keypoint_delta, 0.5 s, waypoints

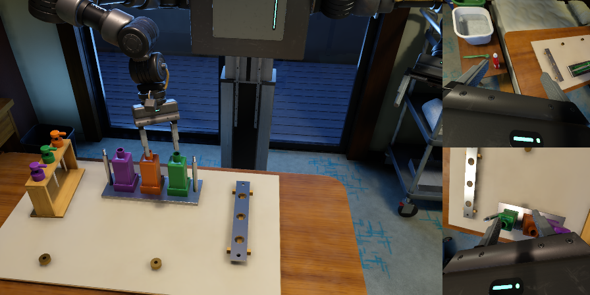R -152 628 807, 12 94 -33, -94 0 -33, 66. L 467 473 759, -42 64 -65, -85 -3 53, 110. Base. Camera 820, 0 61 79, 100 -1 0

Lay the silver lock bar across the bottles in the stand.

R689585421477508493467508553 L500500500 B500500500
